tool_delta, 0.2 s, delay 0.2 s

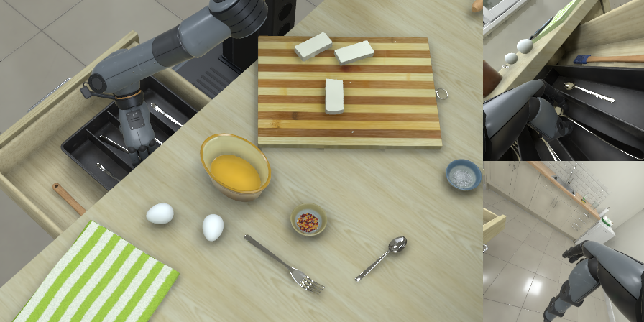R -599 1250 1295, 0 100 0, -81 0 -58, 96, tips 17 -13 122, 29 106 123, 6 107 125, -18 107 121. L -241 1550 916, 2 100 -3, -34 4 94, 10, tips 17 -28 123, 25 -65 125, 6 -44 74, -13 -41 66. Camera 1576, 0 86 50, 100 0 0

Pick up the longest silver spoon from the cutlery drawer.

R500500500 L499498500500500500499t500500500i500500500m500500500r500500500
